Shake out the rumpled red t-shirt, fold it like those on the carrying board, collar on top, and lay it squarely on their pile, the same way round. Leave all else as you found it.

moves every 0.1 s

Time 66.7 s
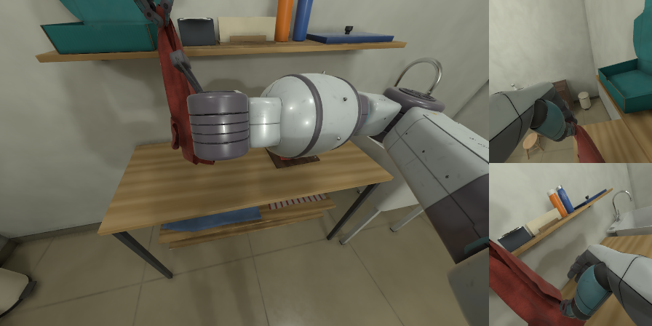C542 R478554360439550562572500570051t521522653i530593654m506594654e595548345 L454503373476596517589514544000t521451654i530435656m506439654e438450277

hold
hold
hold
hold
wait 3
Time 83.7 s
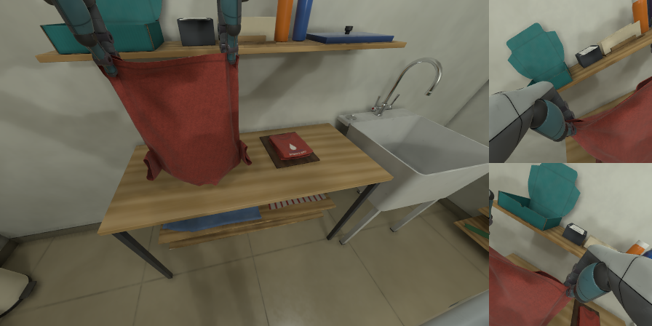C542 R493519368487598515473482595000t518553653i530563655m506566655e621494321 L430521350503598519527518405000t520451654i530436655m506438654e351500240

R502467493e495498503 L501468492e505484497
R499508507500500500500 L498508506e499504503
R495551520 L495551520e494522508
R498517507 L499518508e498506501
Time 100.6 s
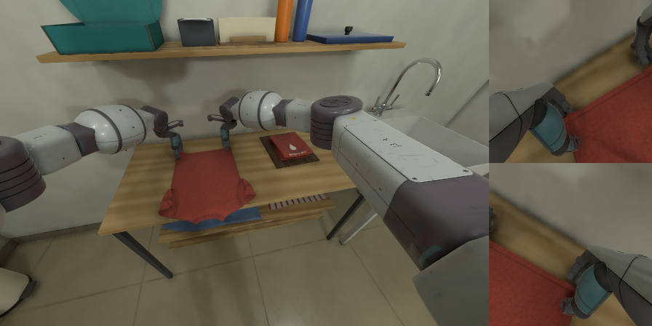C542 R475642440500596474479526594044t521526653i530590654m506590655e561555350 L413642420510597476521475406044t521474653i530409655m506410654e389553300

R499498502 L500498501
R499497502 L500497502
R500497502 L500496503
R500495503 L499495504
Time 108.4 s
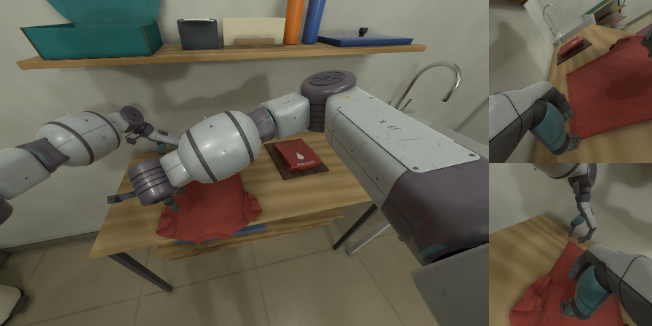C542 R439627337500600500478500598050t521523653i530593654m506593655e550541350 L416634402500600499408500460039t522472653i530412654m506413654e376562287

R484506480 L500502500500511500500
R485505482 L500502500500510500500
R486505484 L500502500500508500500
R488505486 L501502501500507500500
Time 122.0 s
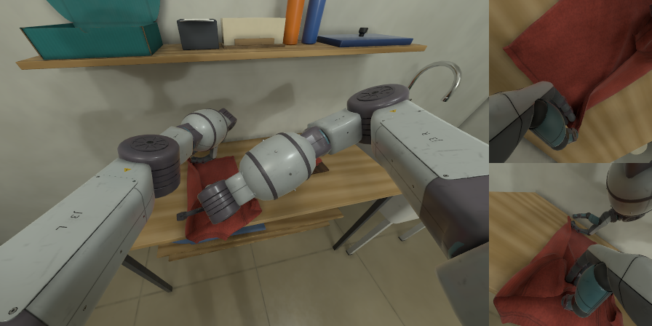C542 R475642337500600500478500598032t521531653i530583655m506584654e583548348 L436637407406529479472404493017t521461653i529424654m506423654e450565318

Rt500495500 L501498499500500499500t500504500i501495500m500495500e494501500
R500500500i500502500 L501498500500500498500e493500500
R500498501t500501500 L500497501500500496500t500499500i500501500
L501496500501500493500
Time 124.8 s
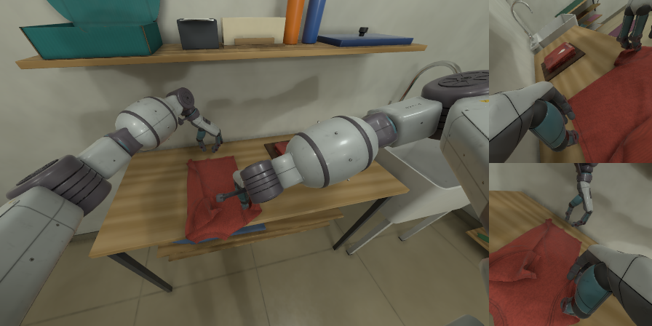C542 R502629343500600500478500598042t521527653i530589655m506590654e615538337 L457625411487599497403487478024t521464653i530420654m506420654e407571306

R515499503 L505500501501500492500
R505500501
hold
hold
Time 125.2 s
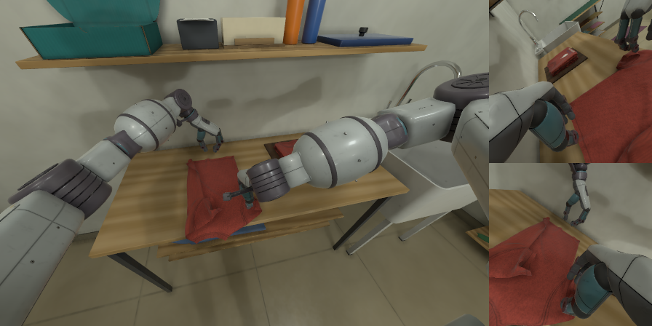C542 R504629343500600500478500598042t521527653i530589655m506590654e619538334 L458626411492600498403491478024t521464653i530420654m506420654e406573305

L495501499501500497500t500503500i500497500m500497500
L490500497502500494500t500506500i500494500m500494500
R500500500 L484501495502500492500t500507500i500494500m500494500
L482501495502500490500
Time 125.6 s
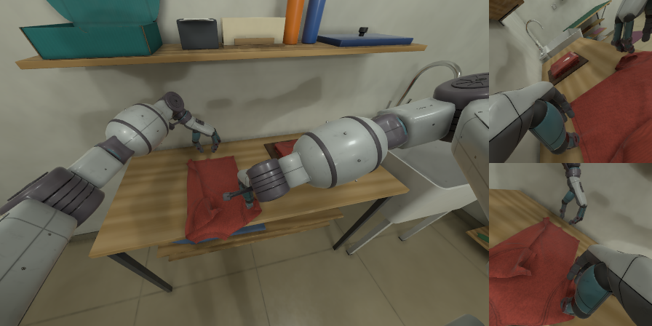C542 R504629343500600500478500598042t521527653i530589655m506590654e619538334 L454626410501600501402501478036t521470653i530414654m506414654e402576302

L481502495502500489500
L480503495502500488500
L479503495502500488500
L477504494502500487500
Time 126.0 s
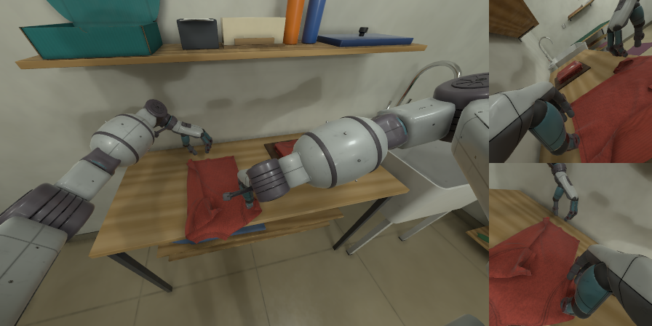C542 R504629343500600500478500598042t521527653i530589655m506590654e619538334 L446626408519598504404519478038t521471653i530413655m506413654e396582296

L477505494503500486500e489513487
L476507494503500486500
L476507494503501487500
L477508494502501489500
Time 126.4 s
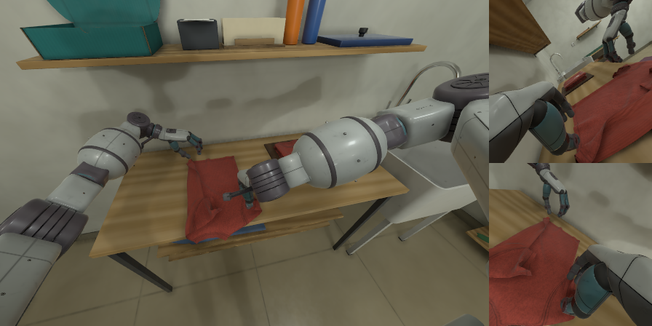C542 R504630343500600500478500598042t521527653i530589655m506590654e619538334 L437629406536593509409537480038t521471653i530413655m506413654e393589291

L476511494501500494500
L477514494
L482516495
L490516498
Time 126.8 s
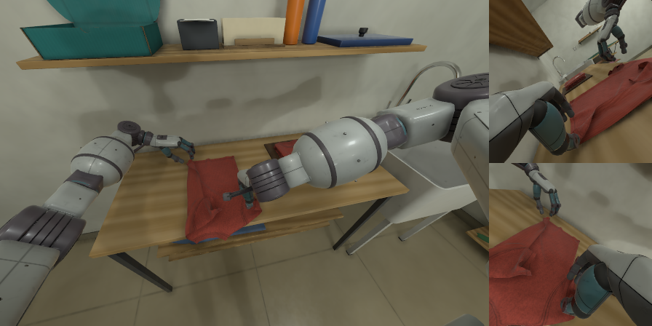C542 R504630343500600500478500598042t521527653i530589655m506590654e619538334 L428634403541591510412543481038t521471653i530413655m506413654e391591288

L496515500
L500513500
L501511500
L502509500
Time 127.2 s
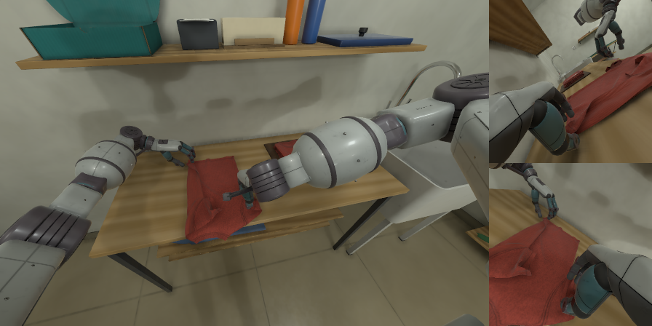C542 R504630343500600500478500598042t521527653i530589655m506590654e619538334 L427641403541591510411542481038t521471653i530413655m506413654e393592289

L506505502
L509502503
L511499504e502497503
L512497504
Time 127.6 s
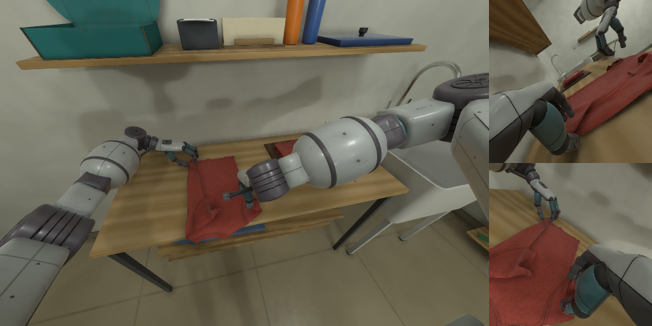C542 R504630343500600500478500598042t521527653i530589655m506590654e619538334 L431641404541591509411542480038t521471653i530413655m506413654e395593290

L511496504
L512497504
L512497504
L512498504
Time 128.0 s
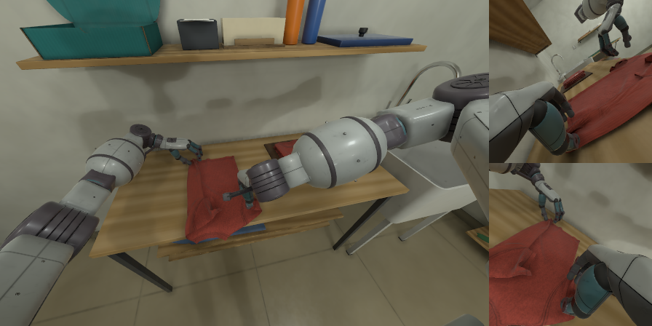C542 R504630343500600500478500598042t521527653i530589655m506590654e619538334 L436640406541591509411542481038t521471653i530413655m506413654e397592291

L512500504
L513500504
L513500504
L513500505
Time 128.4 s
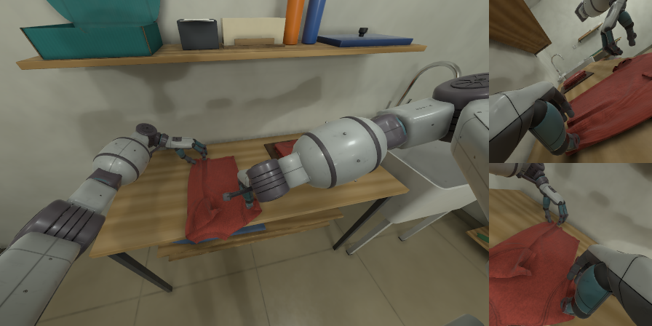C542 R504630343500600500478500598042t521527653i530589655m506590654e619538334 L442640408541591509411542480038t521471653i530413655m506413654e399593293

L513500505
L513501504
L513501503
L514500504
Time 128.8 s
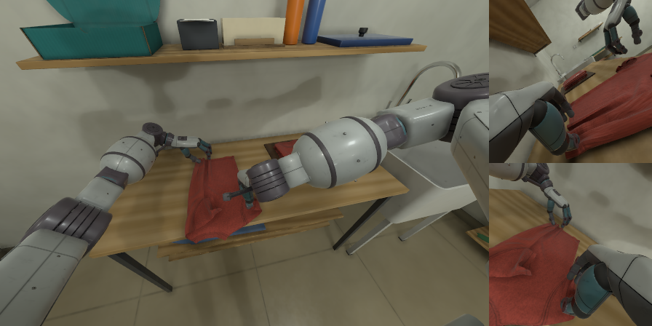C542 R504630343500600500478500598042t521527653i530589655m506590654e619538334 L448640410541591509411542480038t521471653i530413655m506413654e403593295

L514497504
L515493504
L518486504e501495503
L518482503
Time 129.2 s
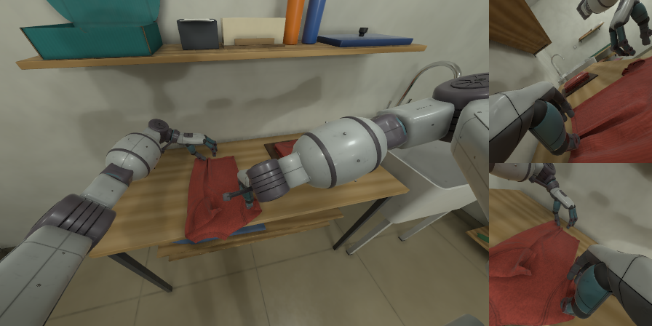C542 R504630343500600500478500598042t521527653i530589655m506590654e619538334 L455636412541591509411542480038t521471653i530413655m506413654e405592296

L511487502
hold
hold
hold
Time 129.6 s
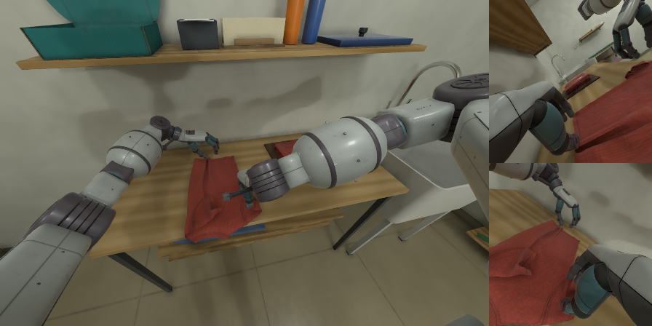C542 R504630343500600500478500598042t521527653i530589655m506590654e619538334 L457634412541591509411542480038t521471653i530413655m506413654e405591297

hold
hold
L495500497
L490501495
L486503493
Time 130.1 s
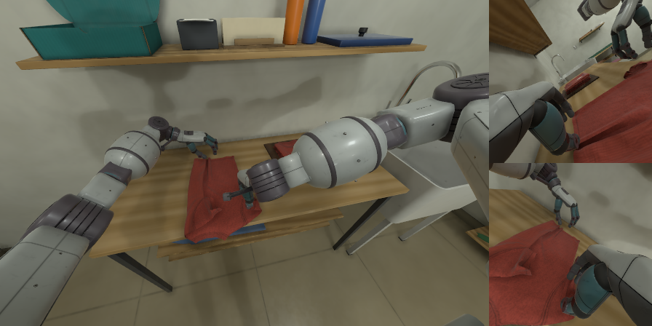C542 R504630343500600500478500598042t521527653i530589655m506590654e619538334 L454634411541591509411542480038t521471653i530413655m506413654e403592295

L486504493
L487505494
L490505495
L493506497
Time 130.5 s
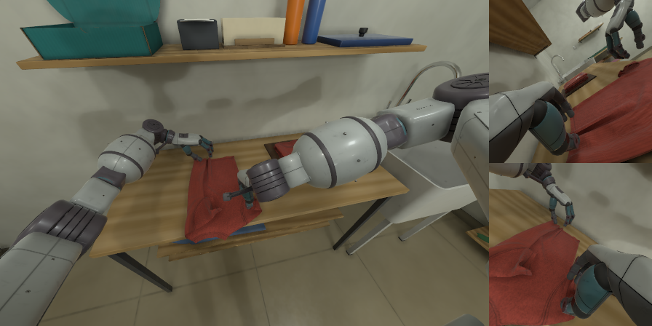C542 R504630343500600500478500598042t521527653i530589655m506590654e619538334 L449636408541591510411542481038t521471653i530413655m506413654e400593293

L496507499
L498508500
L498509500
L498508500
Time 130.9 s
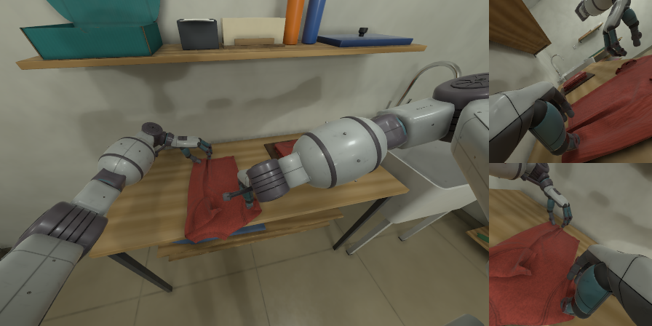C542 R504630343500600500478500598042t521527653i530589655m506590654e619538334 L448639408541591510411542480038t521471653i530413655m506413654e400594292

L499507500
L499504499
L498502499
L495501499
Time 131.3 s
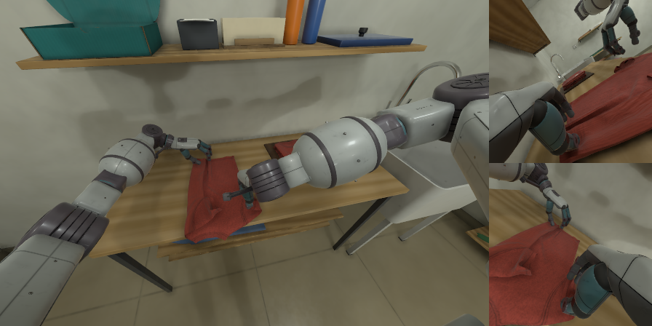C542 R504630343500600500478500598042t521527653i530589655m506590654e619538334 L447641408541591510411542480037t521471653i530413655m506413654e401595292

L493501499
L492501498t501501501
L492500498
L492500498
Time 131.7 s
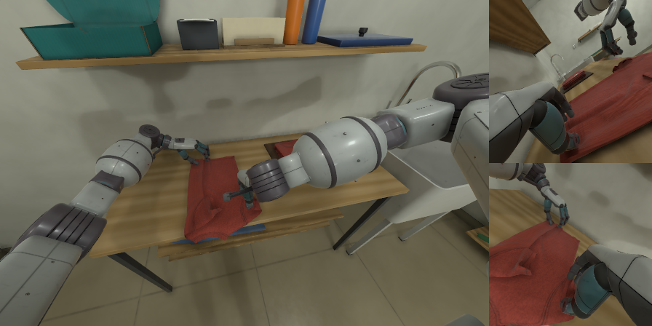C542 R504630343500600500478500598042t521527653i530589655m506590654e619538334 L444641407541591510411542480036t522470653i530413655m506413654e399595292

L492501499
L493501499
L495500499t500503500
L497497499e495496501
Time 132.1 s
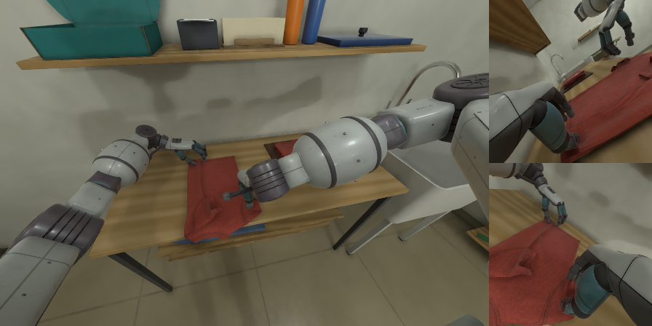C542 R504630343500600500478500598042t521527653i530589655m506590654e619538334 L441641406541591510411542480036t522470653i530413655m506413654e398595291

L499493500t499503500
L502485501
L506479501t499500500
L512475503t500499500
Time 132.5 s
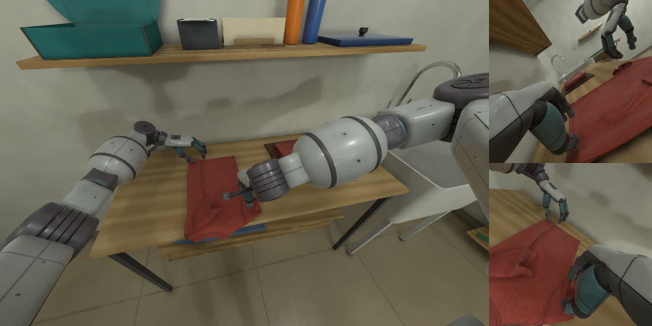C542 R504630343500600500478500598042t521527653i530589655m506590654e619538334 L442635406541591510411542480039t521472653i530413655m506413654e396592291

L515476503
L511485502
hold
hold
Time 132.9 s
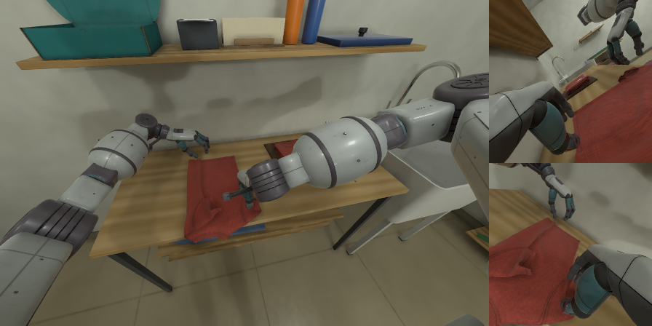C542 R504630343500600500478500598042t521527653i530589655m506590654e619538334 L446629407541591509411542480038t521472653i530413655m506413654e396591292

L500500500
hold
hold
hold
L501500500
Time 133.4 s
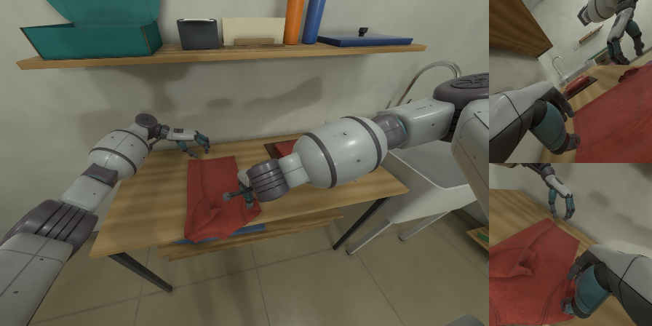C542 R504630343500600500478500598042t521527653i530589655m506590654e619538334 L446628407541591509411542480038t521472653i530413655m506413654e396591292

hold
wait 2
L499500500
R498500500 L498500499 B500498500
R496500499 L496500499 B500496500
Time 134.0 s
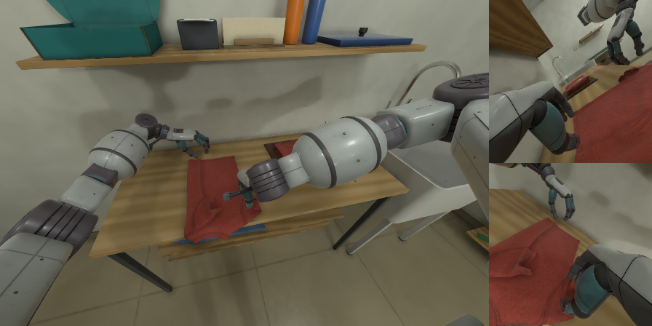C542 R504629343500600500478500598042t521527653i530589655m506590654e619538334 L446628407541591510411542481038t521472653i530413655m506413654e396591292

R495500498 L495500499 B500495500
R494500498 L494500499 B500494500
R492500498 L492500498 B500492500
R490500498 L490500497 B500490500
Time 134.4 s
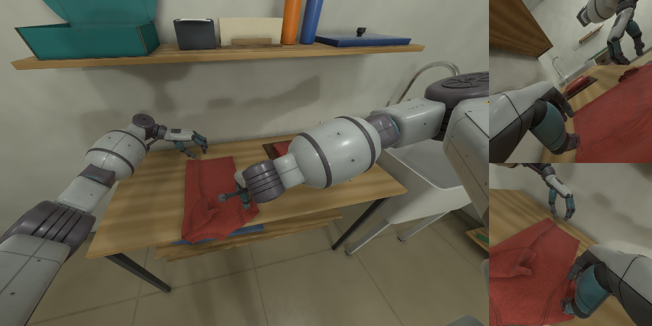C542 R501630342500600500478500598042t521527653i530589655m506590654e615538336 L443628407541591510411542480038t521472653i530413655m506413654e395591291

R489500497 L489500497 B500488500
R489500496 L489500497 B500487500
R488500496 L488500496e493497497 B500486500
R486500496 L486500496e492496496 B500486500
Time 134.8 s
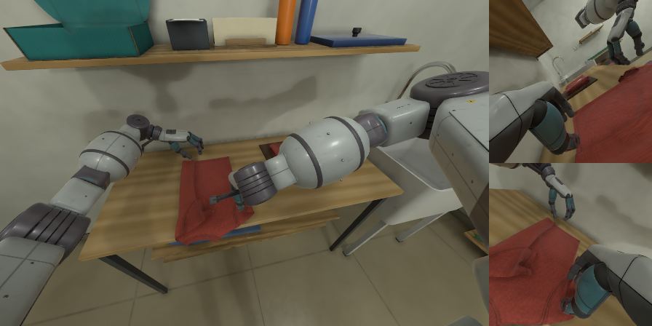C542 R496630341500600500478500598042t521527653i530589655m506590654e609539339 L438628405541591509411542481038t521472653i530413655m506413654e393591289

R485500496 L484500496e493497497 B500485500
R484501496 L485501495e493499497 B500484500
R485501496 L485500496 B500484500
R485500496 L485500496 B500484500
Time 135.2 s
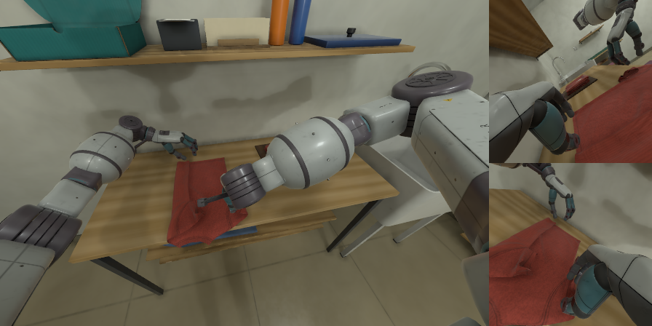C542 R489630339500600500478500598042t521527653i530589655m506590654e601540343 L431628403541591510411542481038t521472653i530413655m506413654e390590287

R484499495e479499507 L484500496 B500484500
R485500495e481497507 L484500495 B500484500
R485500496e482500506 L485500496 B500485500
R486501496 L486501496 B500485500
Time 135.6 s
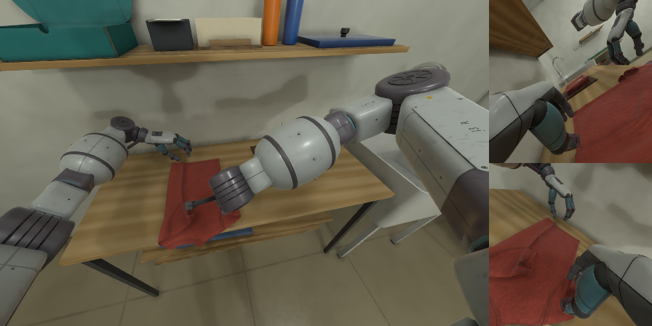C542 R483630337500600500478500598042t521527653i530589655m506590654e593539345 L425629401541591510411542480038t521472653i530413655m506413654e387589286

R486500496 L486499497 B500486500
R488500497 L487500496 B500487500
R489499497 L488500497 B500488500
R490500497 L489500497 B500489501
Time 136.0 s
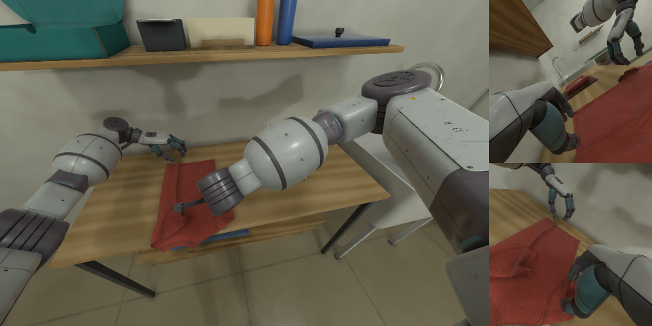C542 R478630335500600500478500598042t521527653i530589655m506590654e587540347 L420628400541591510411542481038t521472653i530413655m506413654e386589285

R491500497 L492500497 B500491500
R492500498 L493500498 B500493500
R494500499 L495500499 B500494500
R496500499 L495500499 B500496500
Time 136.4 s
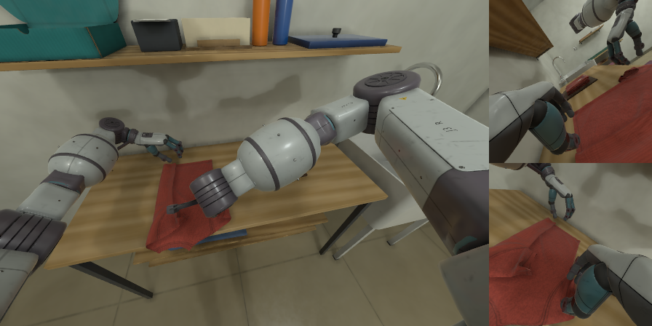C542 R474630334500600500478500598042t521527653i530589655m506590654e583541348 L416628399541591510411542481038t521472653i530413655m506413654e384588284

R498500499 B500498500
hold
hold
hold
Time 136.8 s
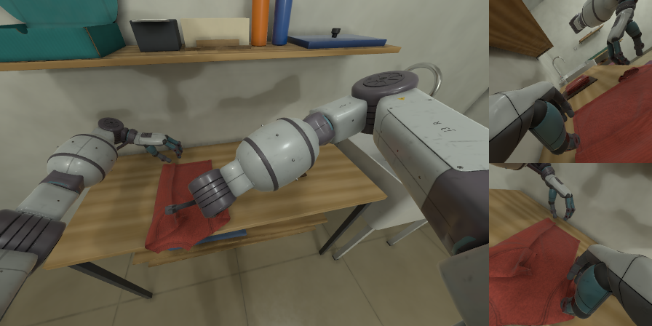C542 R473630334500600500478500598042t521527653i530589655m506590654e582541348 L415628398541591510411542481038t521472653i530413655m506413654e384588284

R500500500 L500500500
hold
hold
L501500500499497500500
L503500501499493501500
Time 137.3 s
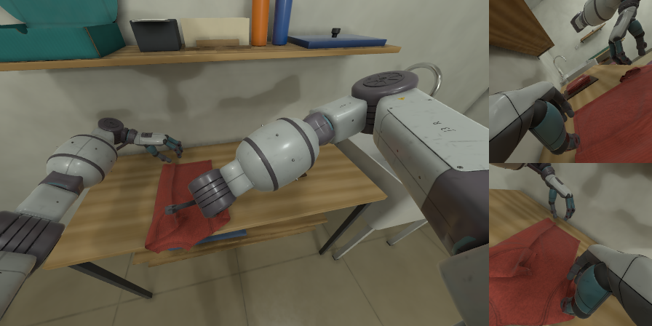C542 R473630334500600500478500598042t521527653i530589655m506590654e582541348 L416628398540591510412541477038t521472653i530413655m506413654e384589283

L504499500499491501500
L504498500499491501500
L504498501499491501500
L504500501499490500500
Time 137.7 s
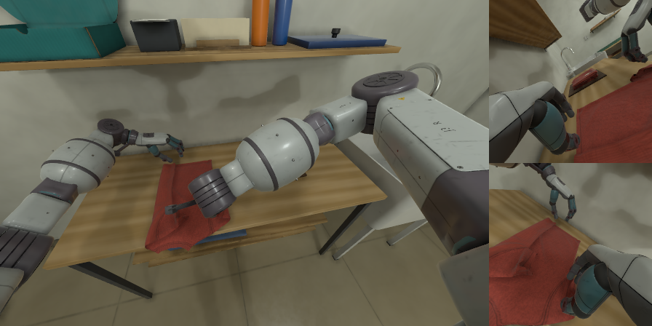C542 R473630334500600500478500598042t521527653i530589655m506590654e582541348 L417628399537592513415539464038t521472653i530413655m506413654e380592278

L505499501499489500500
L505499501498488501500
L505499501498488501500
L506499501499488501500
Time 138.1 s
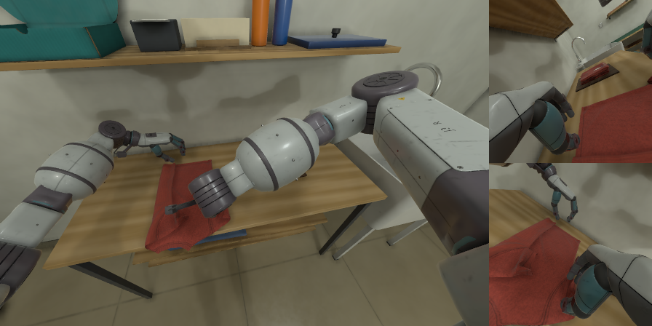C542 R473630334500600500478500598042t521527653i530589655m506590654e582541348 L419627400532593516422536448038t521472653i530413655m506413654e376594271

L506499501499487501500e488500485
L507499501498487501500
L506499501498486502500
L507500501498486502500
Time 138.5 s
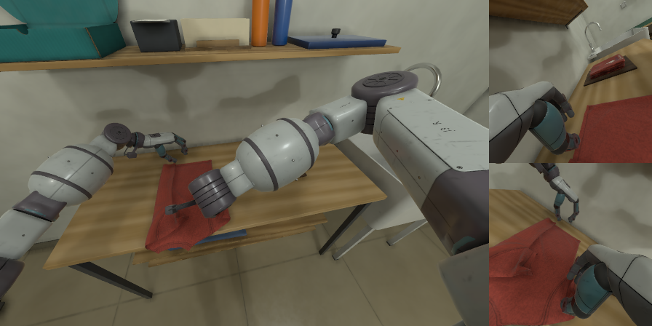C542 R473630334500600500478500598042t521527653i530589655m506590654e582541348 L422628400526595519434532432038t521471653i530413655m506413654e371594266

L506499501498485501500
L507499501498485501500
L507499501498485502500
L507498502498484502500
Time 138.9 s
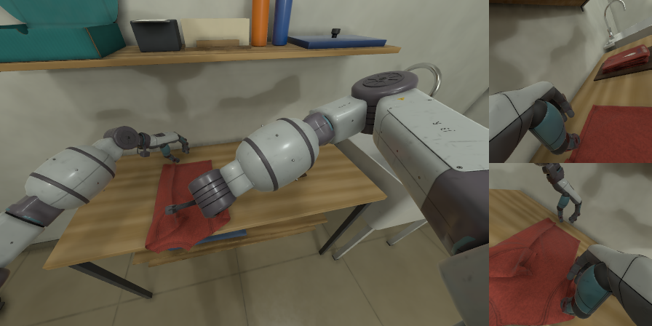C542 R473630334500600500478500598042t521527653i530589655m506590654e582541348 L425627401519596521450528418038t521472653i530413655m506413654e368593263

L508499502498484502500e496495499
L508500502498484501500e499497502
L508500502497484501500
L509499502497483502500
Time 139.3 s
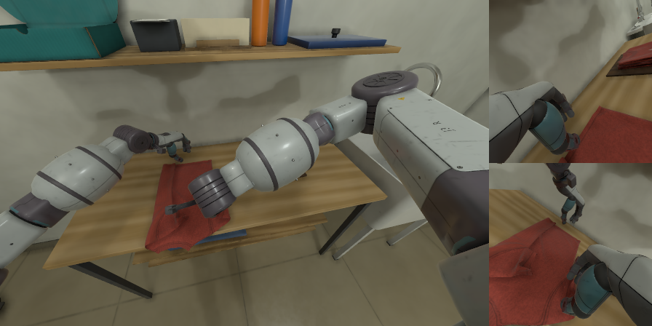C542 R473630334500600500478500598042t521527653i530589655m506590654e582541348 L428627402512597520472523407038t521472653i530413655m506413654e368591263

L509499502497483502500
L509499502497483502500
L508500502497483503500
L509500503497482503500
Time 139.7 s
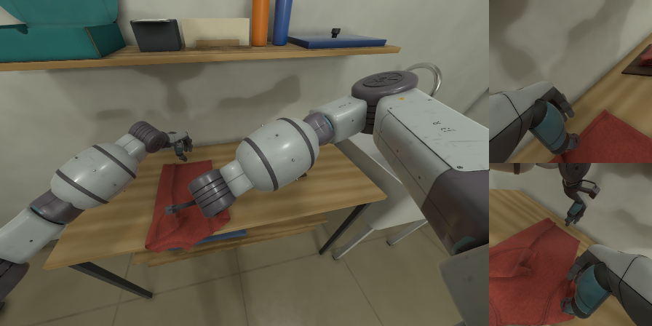C542 R473630334500600500478500598042t521527653i530589655m506590654e582541348 L431627403504598518496518402038t521472653i530413655m506413654e372594267

L509500503497482502500
L509500502497482502500e516503516
L508501502498482502500
L508500502498483502500
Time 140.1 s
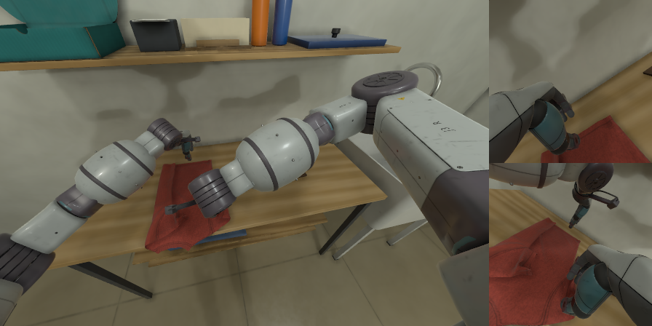C542 R473630334500600500478500598042t521527653i530589655m506590654e582541348 L434627404498599515523515404038t521471653i530413655m506413654e379596274

L509500502498483501500
L508500502499482500500
L508502502499482500500
L508503502499482500500e521502516
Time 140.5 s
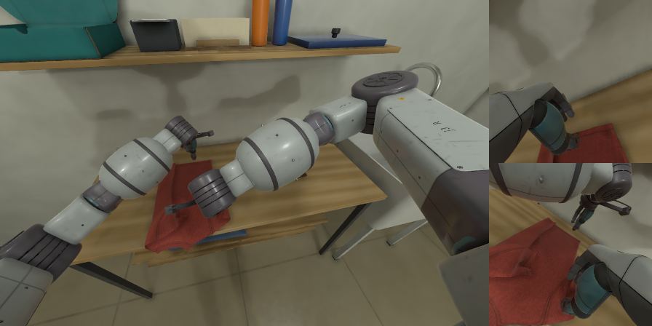C542 R473630334500600500478500598042t521527653i530589655m506590654e582541348 L437627405495599512547513413038t521471653i530413655m506413654e388599280

L508503502499483500500
L508502502499483500500
L508502502499483500500
L508503502499483500500
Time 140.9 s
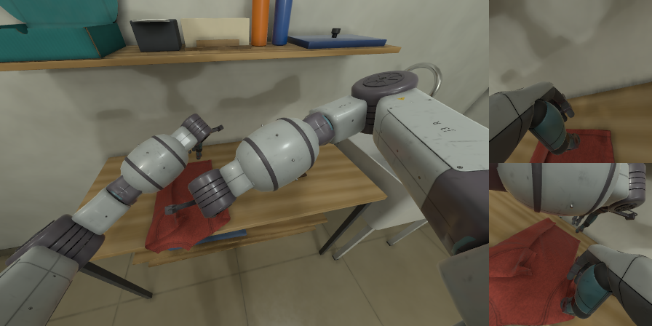C542 R473630334500600500478500598042t521527653i530589655m506590654e582541348 L440628406493599510566512426038t521471653i530413655m506413654e398600287

L508503502499483499500
L508503502499484499500e523499515
L507504501499484500500e523497514
L507504501499484500500e524498513
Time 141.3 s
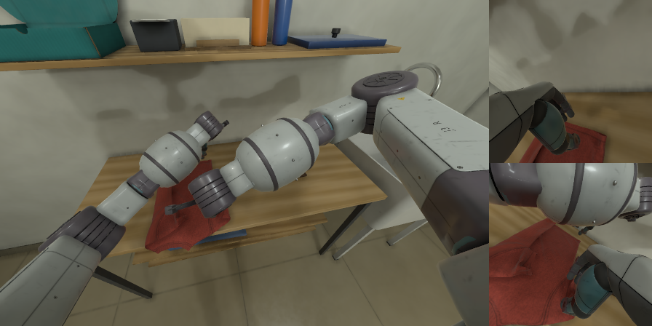C542 R473630334500600500478500598042t521527653i530589655m506590654e582541348 L443630406492599507584510447038t521472653i530413655m506413654e408601293

L508503502499485500500
L507504502499485500500
L507504502500485500500
L507504501500485500500
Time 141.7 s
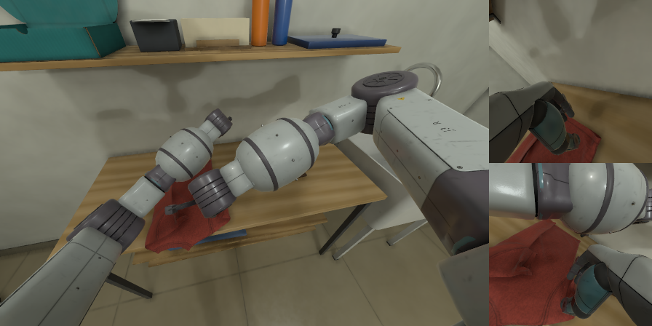C542 R473630334500600500478500598042t521527653i530589655m506590654e582541348 L446631407492600505593509465038t521471653i530413655m506413654e419600298

L506503501499486500500
L507503502499487499500e517490511
L507503502500489500500e498467517
L503503501500490500500e489458518
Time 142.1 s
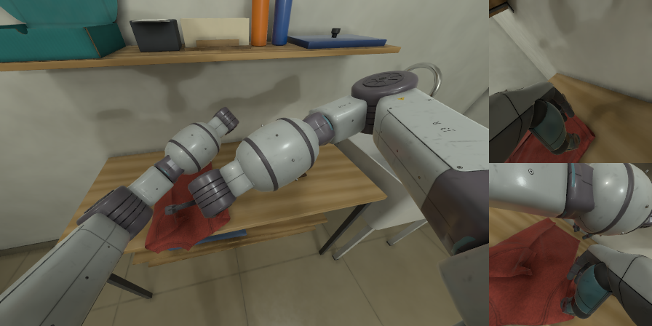C542 R473630334500600500478500598042t521527653i530589655m506590654e582541348 L449633407492600503598509484038t521472653i530413655m506413654e424594303

L500502501499489499500e495463516
L503504501499489499500e504471514
L505502502500489499500e508474513
L504501501500489499500e510477511
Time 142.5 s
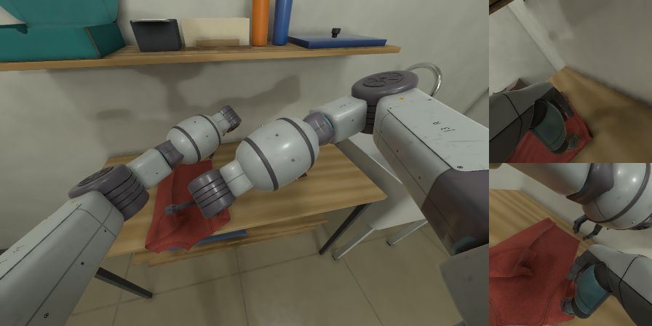C542 R473630334500600500478500598042t521527653i530589655m506590654e582541348 L451634408492600501600508501038t521471653i530413655m506413654e425580310

L503502501499490499500e511482509
L504502501499491499500e513485508
L504503501500491499500e513488507
L503501501500492500500e513489506
